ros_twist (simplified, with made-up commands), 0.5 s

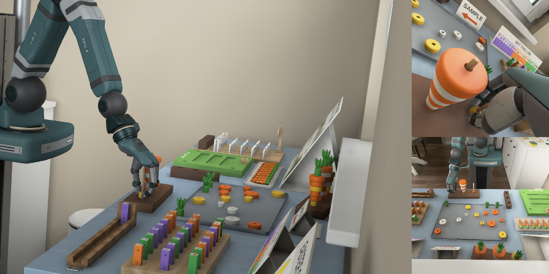R 492 -171 43, 0 0 -100, 92 -39 0, 10, tips 15 35 124, 24 58 125, 6 61 125. Base. Camera 1016 -1806 515, -22 96 -18, 97 24 10

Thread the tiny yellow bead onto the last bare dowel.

twist: {linear: {x: 0.000, y: 0.000, z: -0.003}, angular: {x: 0.00, y: 0.00, z: 0.00}}
gripper: {position: 0.010}
thumb: {thumb_x: 0.000, thumb_y: -0.018, thumb_z: 0.005}
index: {index_x: 0.002, index_y: 0.010, index_z: 0.003}
middle: {middle_x: 0.000, middle_y: 0.010, middle_z: 0.003}
cmd_vel: {linear: {x: 0.000, y: 0.000}, angular: {z: 0.000}}
